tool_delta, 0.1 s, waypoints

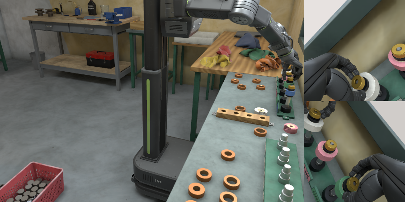R 658 423 1132, -3 100 0, 100 3 4, 31, tips 13 17 104, 20 61 106, 5 61 105, -8 34 52, -18 32 48. L 740 422 1314, -1 100 0, -93 0 38, 31, tips 13 -18 104, 20 -61 105, 5 -61 105, -8 -34 55, -18 -32 50. Base. Camera 563, 0 43 90, 100 0 0

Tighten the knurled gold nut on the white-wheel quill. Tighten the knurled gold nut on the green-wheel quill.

R498503498498499419501t500500500m501500500r500500502l500500501 L501500502501500412499t500500500i500500500m500501500r500499499l501500498 B500500500
